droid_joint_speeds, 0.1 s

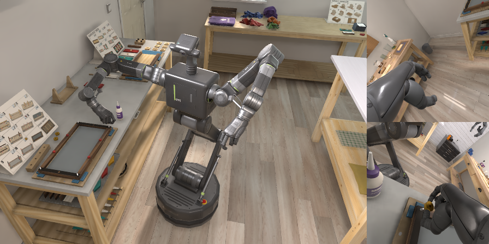R joints -51 101 41 97 134 -76 -94, 351 -383 71, 1 1 -100, -17 99 1, 10, tips 18 30 105, 18 65 108, 7 44 63, -10 38 58, -22 41 52. L joints 21 147 -27 120 -20 37 146, 331 394 271, 0 0 -100, -95 30 0, 46, tips 15 -16 124, 24 -77 125, 6 -77 125, -10 -40 66, -22 -39 60. Torso joints 297. Base. Camera 1235 688 1119, -68 -40 -62, -52 85 1

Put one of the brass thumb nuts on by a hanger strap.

[-0.03, -0.06, -0.01, -0.01, 0.03, 0.04, -0.11, 0.94, 0.000, 0.000, 0.000, 0.000, 0.000, 0.000, 0.000, 0.000, 0.000, 0.000, 0.000, 0.000, 0.000, 0.000, 0.000, 0.00, 0.00, 0.00, 0.00, 0.00, 0.00, 0.00, 0.52, 0.000, 0.000, 0.000, 0.000, 0.000, 0.000, 0.000, 0.000, 0.000, 0.000, 0.000, 0.000, 0.000, 0.000, 0.000, 0.000, 0.000, 0.000, 0.00]
